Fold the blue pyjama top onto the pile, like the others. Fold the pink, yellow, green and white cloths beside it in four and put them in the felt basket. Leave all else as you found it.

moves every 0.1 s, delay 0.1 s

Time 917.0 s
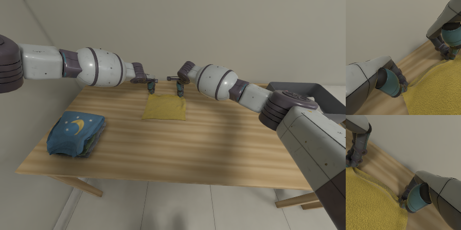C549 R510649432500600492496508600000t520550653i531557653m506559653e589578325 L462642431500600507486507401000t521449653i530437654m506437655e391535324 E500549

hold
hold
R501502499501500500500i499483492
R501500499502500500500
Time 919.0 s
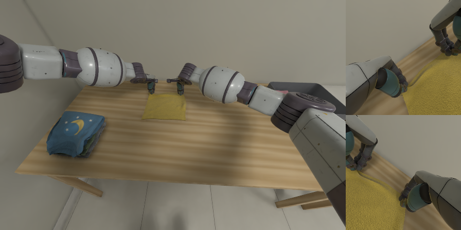C549 R510642428500600505495495600000t519553652i530564654m505562654e598577322 L462642431500600507486507401000t521449653i530437654m506437655e391535324 E500549

Rt501499500i501500500m500502501
R500501501t501492501i501507501m499509502
R500501503t501479501i502520502m499521502
R500501504499500500500t502479501i501527501m499525501
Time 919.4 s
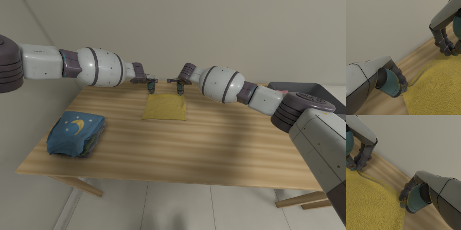C549 R510643428500600505495495600000t520549652i531567655m505568655e598577322 L462642431500600507486507401000t521449653i530437654m506437655e391535324 E500549

R500500505498501500500t500477500i499519500m501517499
R500500505498501500500t500486500i498513499m501512499
R500500505i499505499
R500501505498501500500i499503499
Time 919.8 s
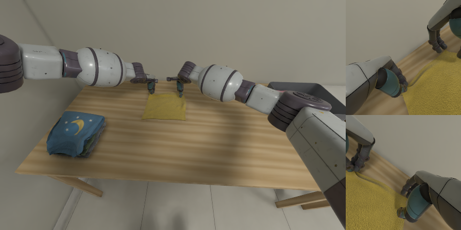C549 R510643430500600502496498600047t520524653i531592655m505590654e596576323 L462642431500600507486507401000t521449653i530437654m506437655e391535324 E500549

R500501505t501500500
R500501505499500500500
R500501505499500500500i500499500
R500501505i500499500
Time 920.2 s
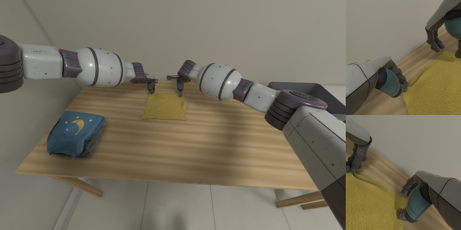C549 R510643432500600500497500600049t521523653i530593654m505593654e593576324 L462642431500600507486507401000t521449653i530437654m506437655e391535324 E500549

R500502505499500500500
R500503505
R501503504
R501503503
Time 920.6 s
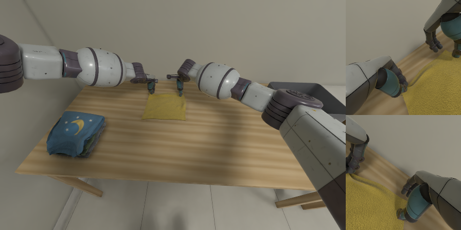C549 R510644434500600499497501600049t521523653i530592654m505593654e591576325 L462642431500600507486507401000t521449653i530437654m506437655e391535324 E500549

R500503502499500500500
hold
hold
hold
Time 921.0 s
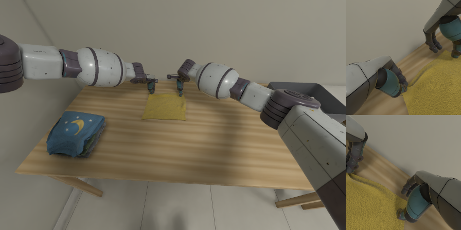C549 R510645435500600498497502600049t521523653i530592654m505593654e590577325 L462642431500600507486507401000t521449653i530437654m506437655e391535324 E500549

hold
hold
hold
R501500500
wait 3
R499502501
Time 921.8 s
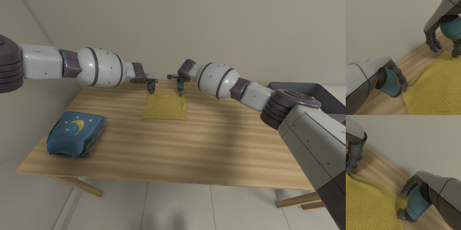C549 R510645435500600498497502600049t521523653i530592654m505593654e590576325 L462642431500600507486507401000t521449653i530437654m506437655e391535324 E500549

R499503501
R500505500
R500506500
R500507501e499500500
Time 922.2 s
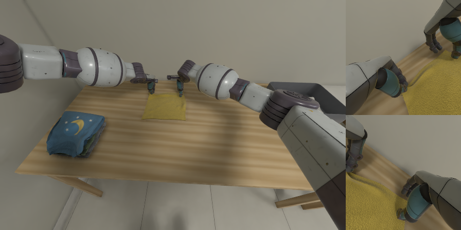C549 R510647435500600498497502600049t521523653i530592654m505593654e590577325 L462642431500600507486507401000t521449653i530437654m506437655e391535324 E500549

R499507501
R499506501
R500504500
R501502500
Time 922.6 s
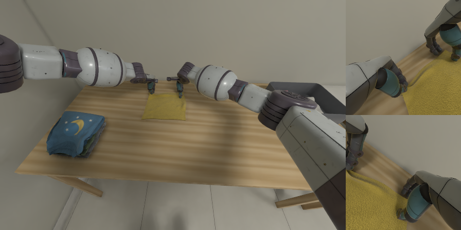C549 R510649435500600498497502600049t521523653i530592654m505593654e589578325 L462642431500600507486507401000t521449653i530437654m506437655e391535324 E500549

Rt500501501
R500501500
hold
Rt500502500i500499500m500498500
R500503499t500505500i500495500m500495500
R500504498t500508500i500492500m500491500
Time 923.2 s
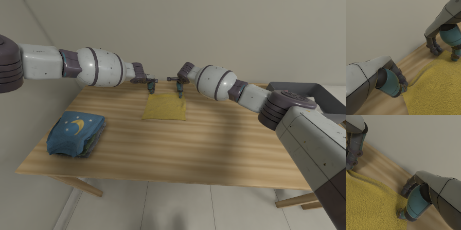C549 R510649435500600498497502600048t521524654i530592654m505592654e589578325 L462642431500600507486507401000t521449653i530437654m506437655e391535324 E500549

R501504497t500511500i500490500m500490500
R501504497t500505500i500496500m500497500
R501504498t501512498i500494499m500497499
R500504498t502523494i499487497m501493498
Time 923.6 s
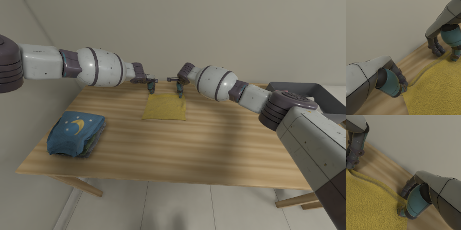C549 R510649434500600498497502600032t521531654i530583655m505583655e589578325 L462642431500600507486507401000t521449653i530437654m506437655e391535324 E500549

R500504497t503529491i499482495m501490497
R500503497t503523492m501491497
R500502497t501514495i500491497m500493498
R500501497t500510497i500493498m500496499
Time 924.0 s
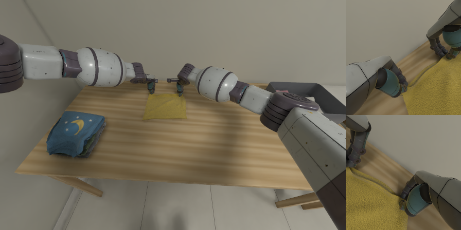C549 R510650433500600498497502600004t523549649i529572652m506576652e590578324 L462642431500600507486507401000t521449653i530437654m506437655e391535324 E500549

Rt500507498i500494498m500498500
Rt499504499i500495499m500498500
Rt499500501i500497500m500499501
Rt499497501i500499500m500500501
Rt499499501i500498500m500499501
Rt500508498i500492498m500496499
Rt501518493i500486495m500492497
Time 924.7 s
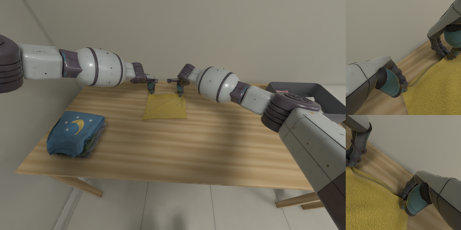C549 R510650432500600498497502600005t523549650i529573653m506574654e591579324 L462642431500600507486507401000t521449653i530437654m506437655e391535324 E500549

Rt501518493i500486495m500492497
Rt501518493i500485495
Rt501518493
Rt501519493m500494498
Rt501520492i500484494
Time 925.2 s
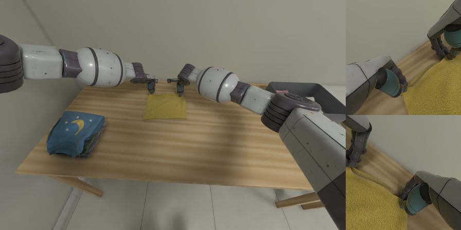C549 R510650432500600498497502600001t524550651i530572654m505570653e591579324 L462642431500600507486507401000t521449653i530437654m506437655e391535324 E500549

Rm501494498
Rt501520492m501493498
hold
Ri499483494
Rt501521492m500494497
hold
R499503500500500500500t501522491i499483493m500493497
R499502500
R499501499
R499498499501500500500
R499495498502500500500i498482493
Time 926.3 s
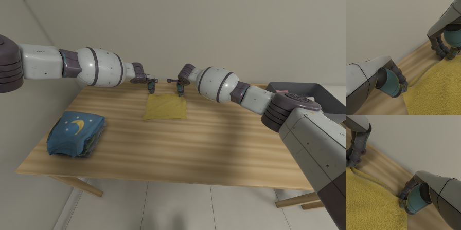C549 R510649432500600498497502600000t524550651i531571654m506568653e591579324 L462642431500600507486507401000t521449653i530437654m506437655e391535324 E500549

R499492497502500500500
R500490496502500500500i499482493
R501490496502500500500
R501491494502500500500t501523491e509495498
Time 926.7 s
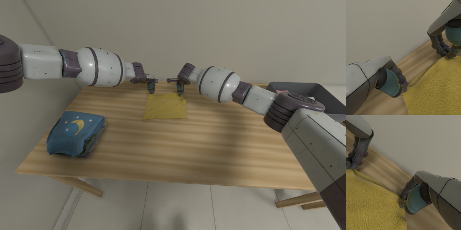C549 R510646431500600501497499600000t523549651i529571654m506567653e594578323 L462642431500600507486507401000t521449653i530437654m506437655e391535324 E500549

R500492493502500500500
R501494493502500500500
R501497495i499481493m501493497
R500499497
